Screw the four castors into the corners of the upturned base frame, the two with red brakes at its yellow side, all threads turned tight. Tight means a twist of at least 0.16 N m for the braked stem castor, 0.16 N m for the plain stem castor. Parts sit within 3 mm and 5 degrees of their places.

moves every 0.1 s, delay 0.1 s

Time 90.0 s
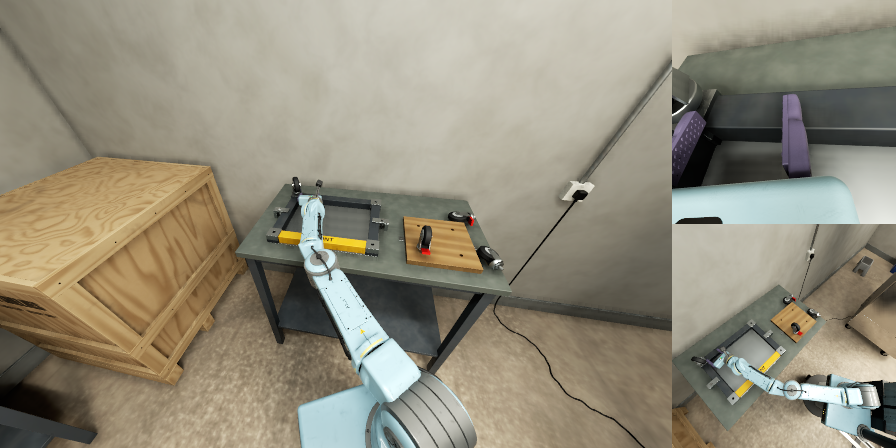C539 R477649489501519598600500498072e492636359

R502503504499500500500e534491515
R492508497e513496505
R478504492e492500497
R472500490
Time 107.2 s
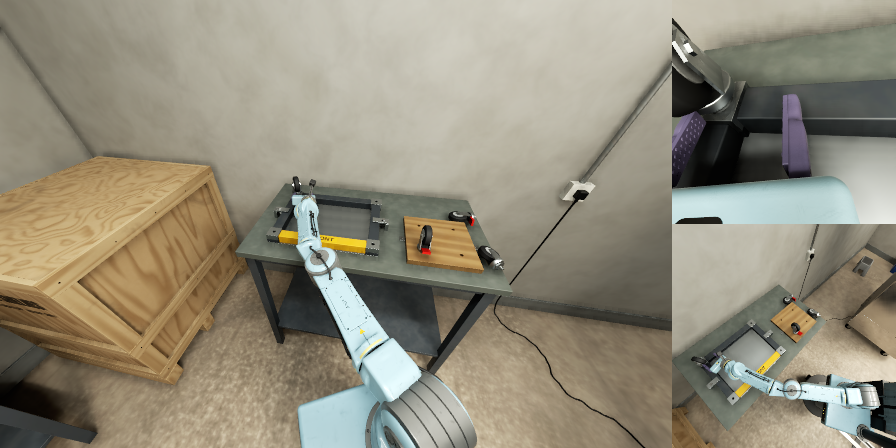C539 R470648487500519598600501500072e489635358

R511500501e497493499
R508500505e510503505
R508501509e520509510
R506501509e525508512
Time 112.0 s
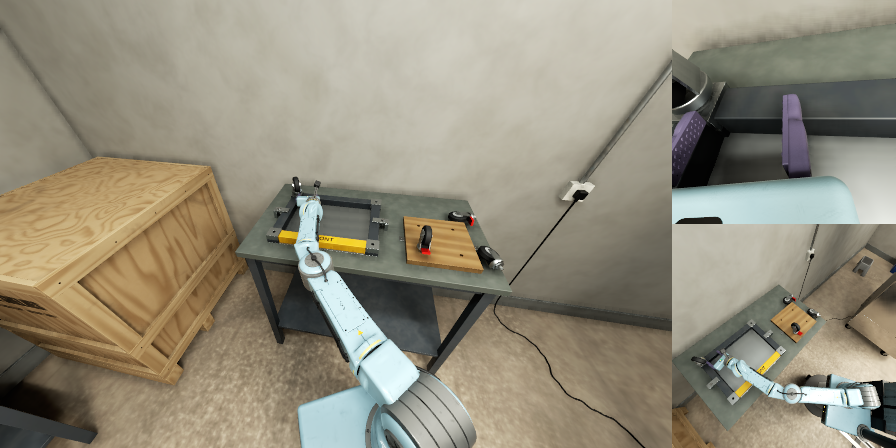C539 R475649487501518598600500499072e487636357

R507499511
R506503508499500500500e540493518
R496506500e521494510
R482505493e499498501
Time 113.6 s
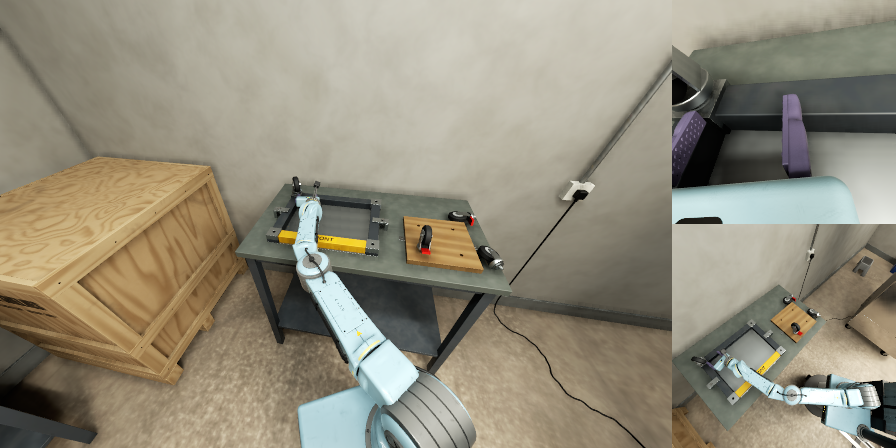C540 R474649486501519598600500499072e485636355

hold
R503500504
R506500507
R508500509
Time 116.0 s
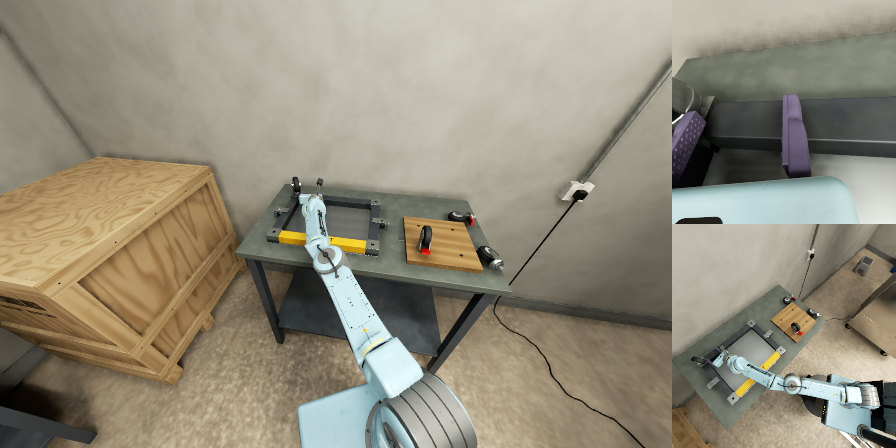C540 R477648491501518598600500499072e497636362

R482506493e501498500
R473501490e486501495
R473498490e482502493
R480496493500498500500e472507488
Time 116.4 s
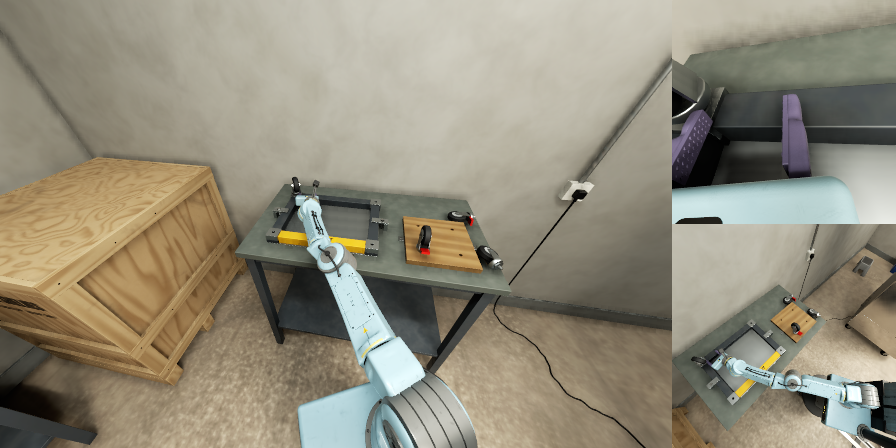C539 R472650489502518598600501498064e500635363

R491498494
R506501496500500500500
R516501497
R513499497
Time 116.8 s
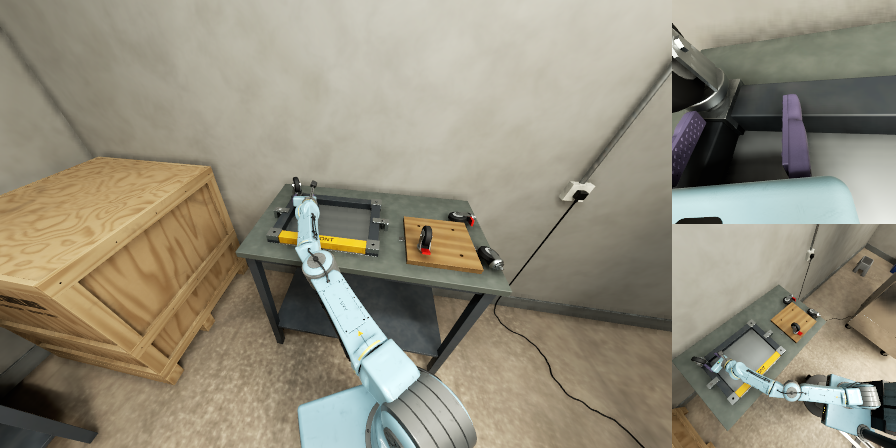C540 R471649487501519598600501499072e489637358

R510500498
R510500503
R508501508
R507501509
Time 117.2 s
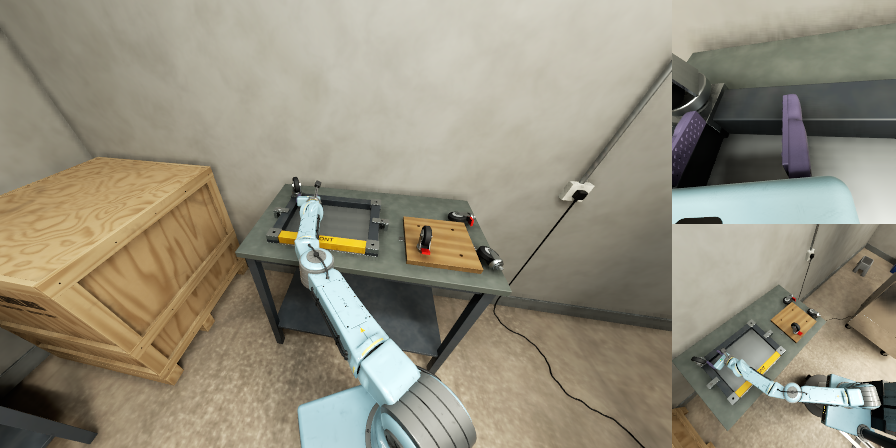C539 R475650487501519598600501499072e486634356

R505499509
R504497509
R504503506e539494516
R493506499e518495508
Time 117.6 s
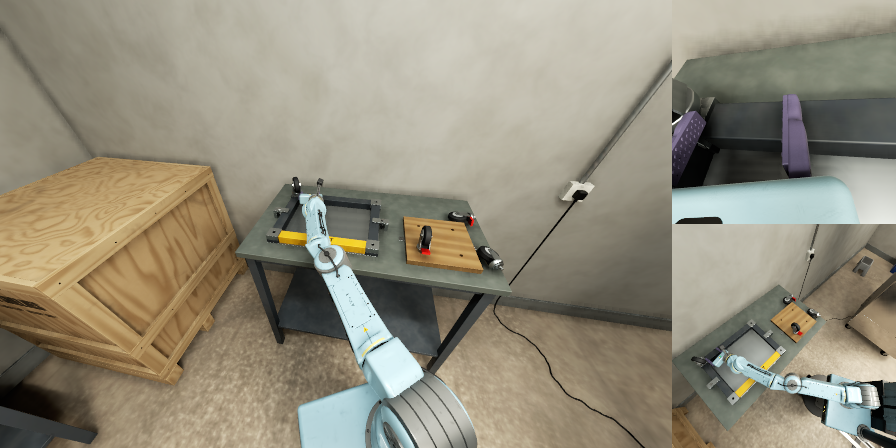C540 R477648491501518598600501499072e498636362

R480506492499500499500e498498500
R473501490e487499494
R473498491500499500500e481501492
R482496494e472507487
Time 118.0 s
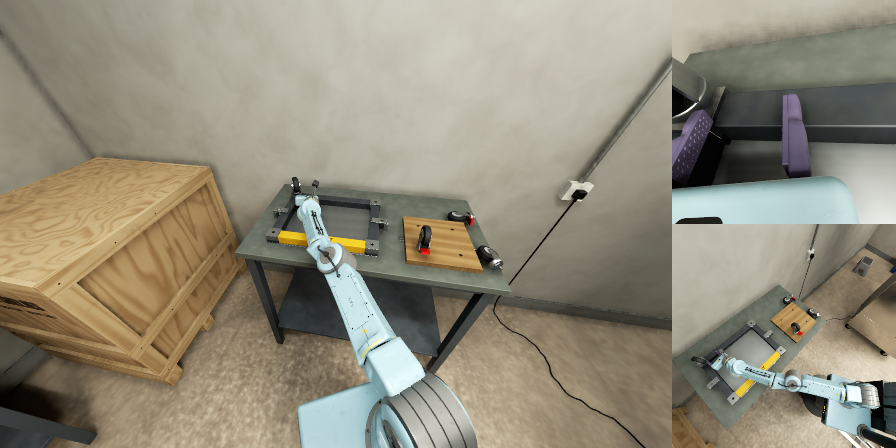C539 R471649489502519598600500498064e500635363

R494498495e466509483
R508502496e471506484
R516499497501501500500e480500489
R512500497
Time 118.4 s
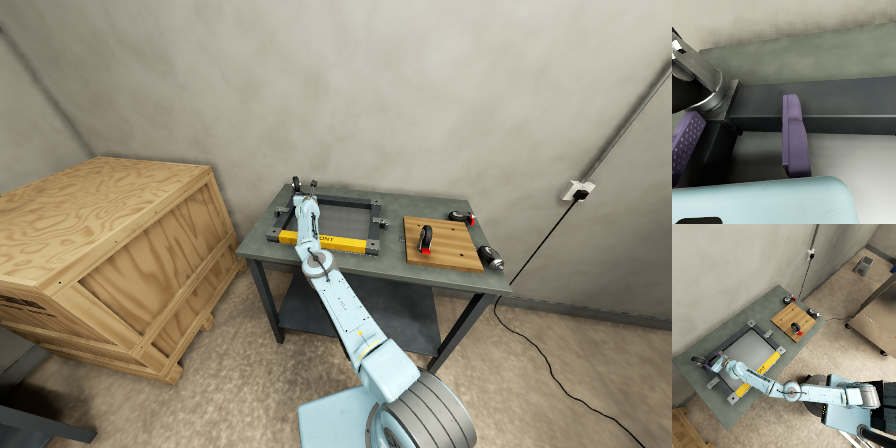C539 R471649487501519598600500499072e489637358

R509500499
R509500504
R508501508
R508501509
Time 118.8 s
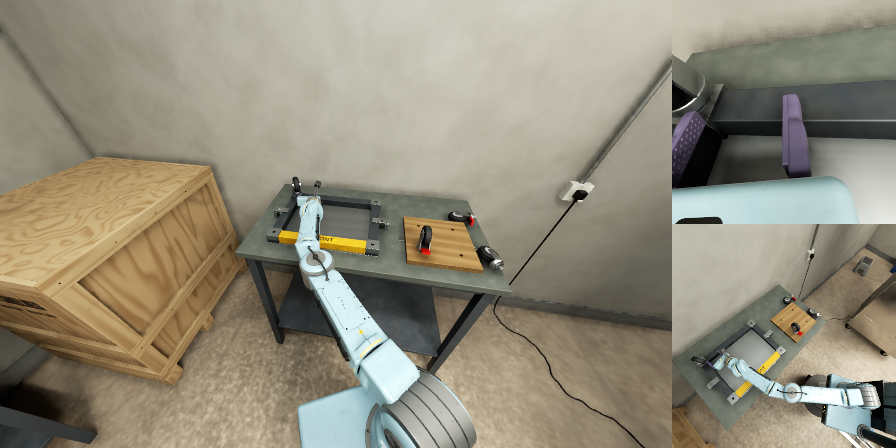C540 R475649488501519598600500499072e487636357

R505498509500499500500
R505497509e537494518
R501504504499500500500e535492515
R491509497e515495506
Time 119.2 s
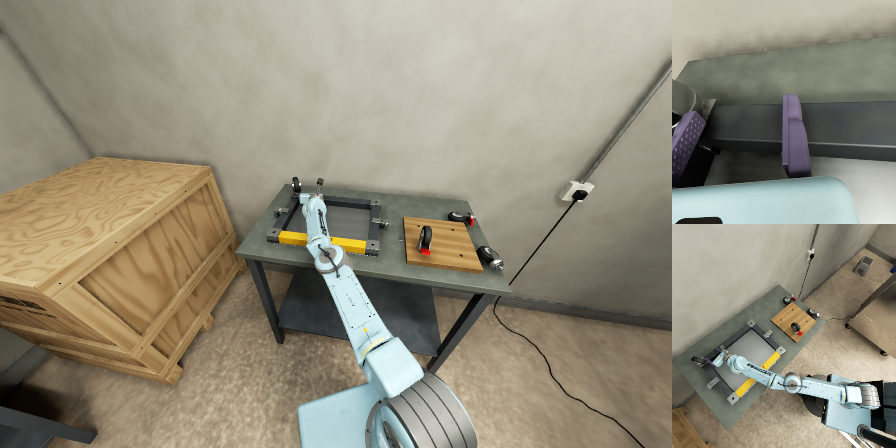C539 R477648492501518598600500499072e498636362

R478505492e495499498
R472498490e485500494
R472496490e478504492
R480495492e468508485
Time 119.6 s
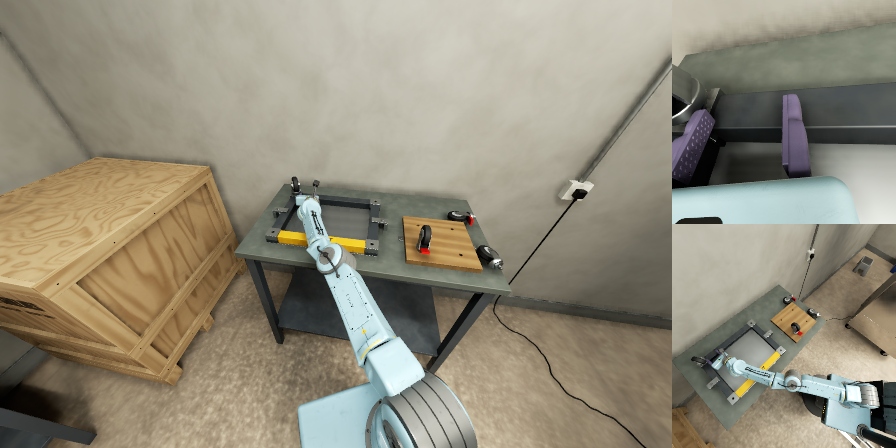C540 R471649489503519598600500497063e500635363

R496499496501497500500e468507483
R513503497e471504485
R517502497e477495487
R512501497
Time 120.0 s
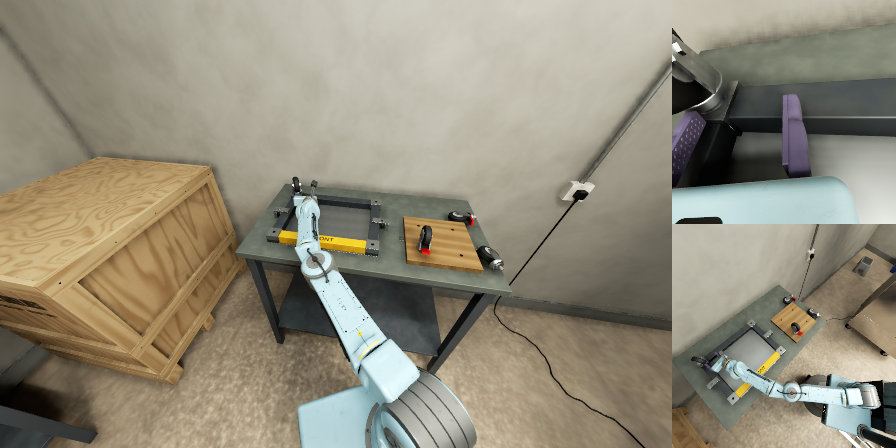C539 R472649487500519598600501500072e488637357

R510499501500501500500
R508501505
R508502509
R507500509
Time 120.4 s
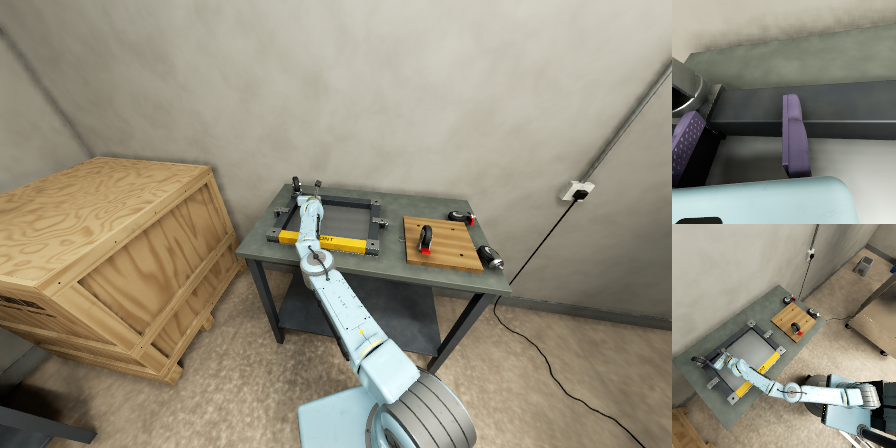C540 R476649488501519598600500499072e487635357

R505497509500499500500
R505500508e540493519
R499504502499500500500e531492513
R486512495e513496505
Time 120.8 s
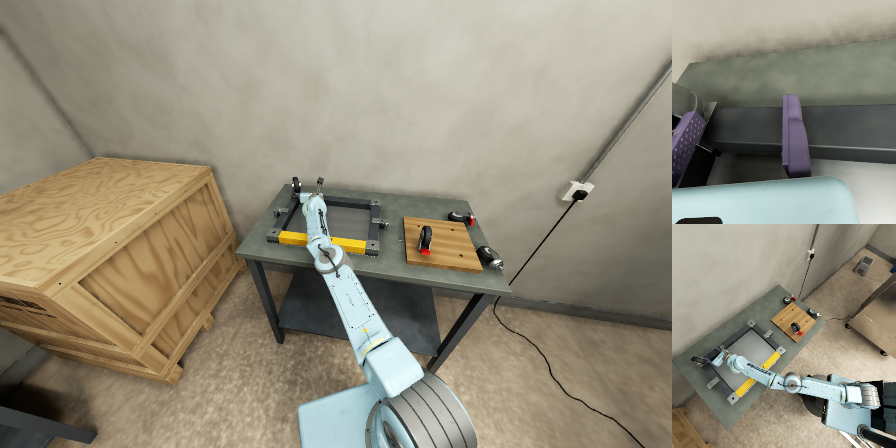C539 R477647492500517598600501500072e498636362

R477513491e498499500
R472502489500500499500e487499495
R476497492e476504489
R489498494e466511483
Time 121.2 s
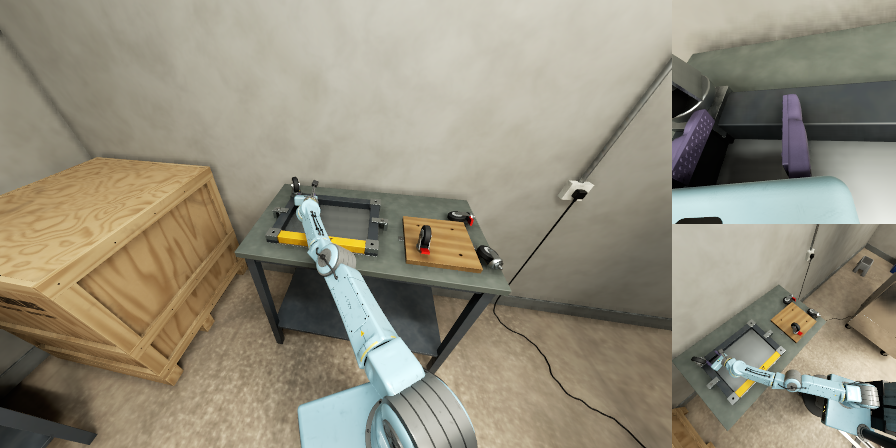C539 R470649489502518598600501498063e499634363

R501499495500499499500e460509480
R510503494e464505481
R519507495
R514503497
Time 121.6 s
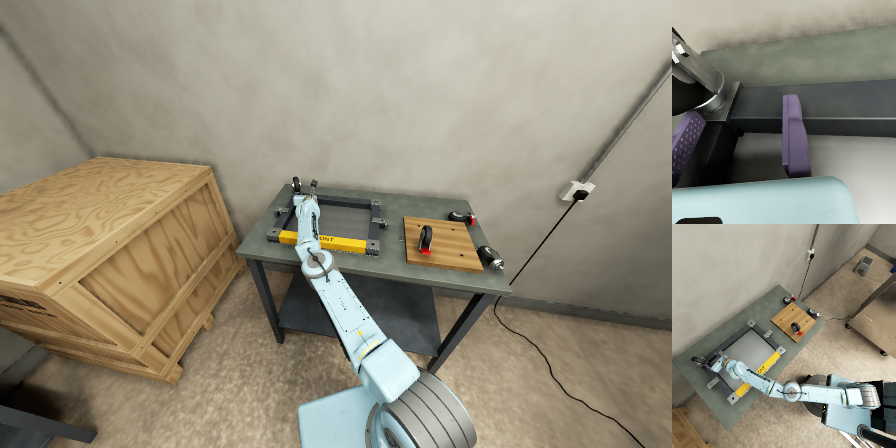C540 R472649487501519598600500499072e489637358

R509499502
R508501506
R508501509
R506499509
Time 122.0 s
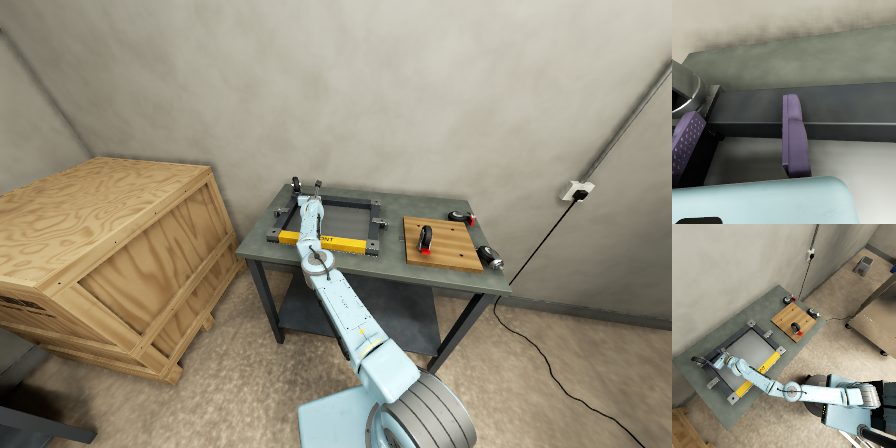C540 R476649488501519598600500499072e488636357

R505497510
R504501507e538491516
R496506499e520495508
R481504493e499498500
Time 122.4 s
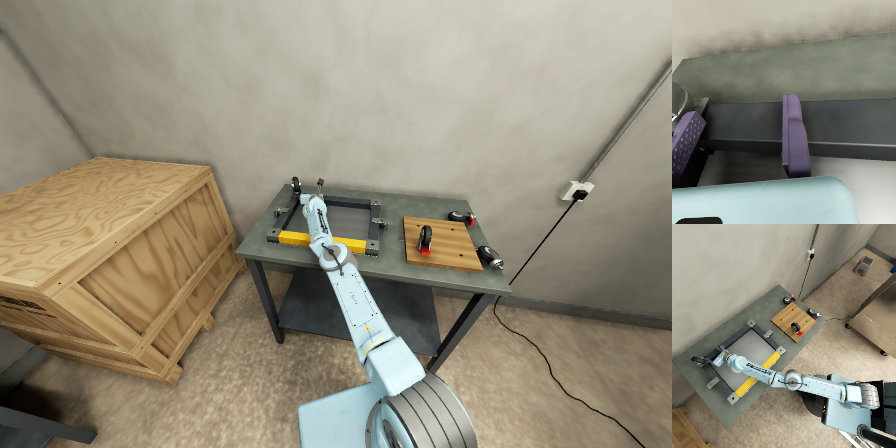C540 R478649492501519598600500499072e502635364

R473500490e487500495
R473499490e481503493
R480496493500498500500e471508488
R491498494e464510483
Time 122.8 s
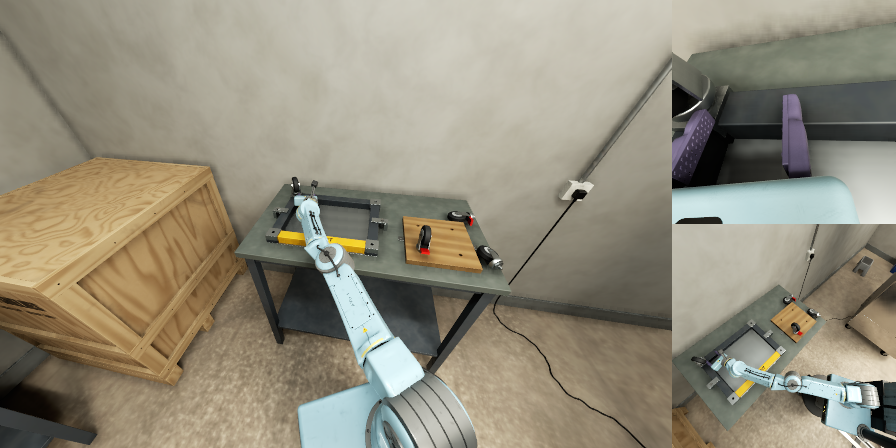C539 R470649489502518598600500498063e499635363

R504501496
R516501497500501500500
R513499497
R510500499
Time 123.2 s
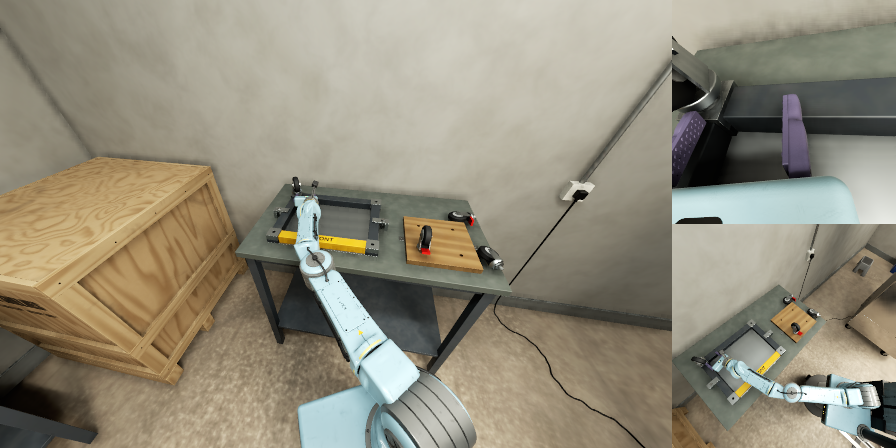C540 R472649487501519598600500499072e487636357

R510501504
R508501508
R506501509
R505498509
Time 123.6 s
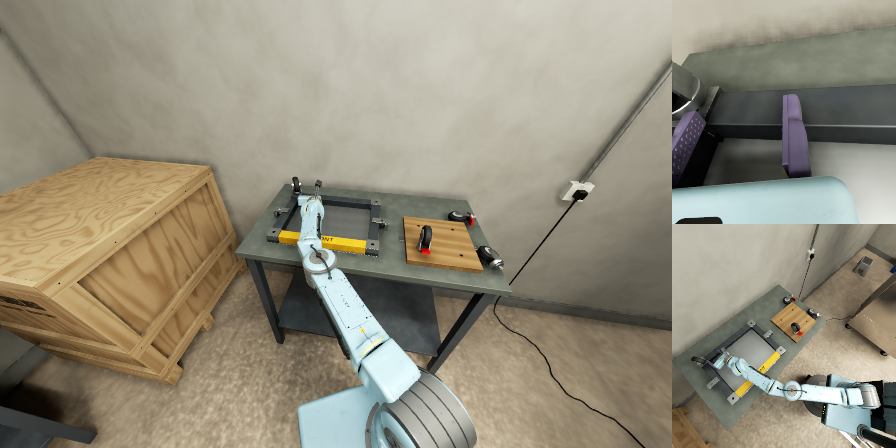C540 R476649489501519598600500499072e489635358

R505498509
R503503505e535493515
R491506497e515496506
R478504492e494499498
